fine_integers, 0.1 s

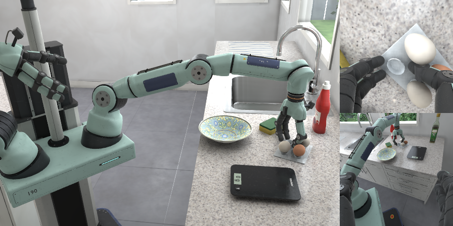R 333 -40 418, 23 82 -52, 91 -38 -20, 152, tips 0 -92 177, 15 90 178, -15 90 178. L 598 727 28, 0 0 -100, 96 -29 0, 43, tips 0 34 177, 15 -32 178, -15 -32 178. Camera 1280 -304 749, -74 50 -45, 58 81 -4
33300,-4006,41823,-19567,-11572,-9166,15230,0,-9176,17672,1517,9013,17823,-1517,9013,17823,59772,72723,2751,25193,18724,-17,4331,0,3376,17657,1517,-3199,17828,-1517,-3211,17832

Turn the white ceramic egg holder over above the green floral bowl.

33296,-4008,41829,-19567,-11572,-9165,15230,0,-9174,17672,1517,9011,17824,-1517,9011,17824,59778,72735,2668,25161,18744,13,3601,0,2976,17657,1517,-2750,17828,-1517,-2711,17832
